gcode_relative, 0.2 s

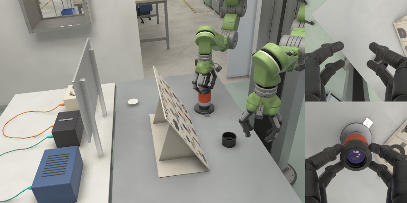R 355 -87 973, 0 0 -100, 99 11 0, 43, tips 19 -30 147, 18 29 147, -18 30 147, -18 -30 147. L 540 338 1052, -1 0 -100, 43 -90 0, 42, tips 18 29 147, 18 -29 147, -18 -29 146, -18 29 147. Base. Camera 1182 727 1625, -46 -72 -53, -81 58 -8

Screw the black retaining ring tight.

T1 G91 G1 X0.0 Y0.0 Z8.8 A0.0 B0.0 C0.0 S48.1
T1 M100 (thumb) 0.0 -3.5 0.2
T1 M100 (index) 0.0 4.2 0.2
T1 M100 (middle) 0.0 4.1 0.1
T1 M100 (ring) 0.0 -4.1 0.3
T2 G91 G1 X0.0 Y0.0 Z0.0 A0.0 B0.0 C0.0 S41.9
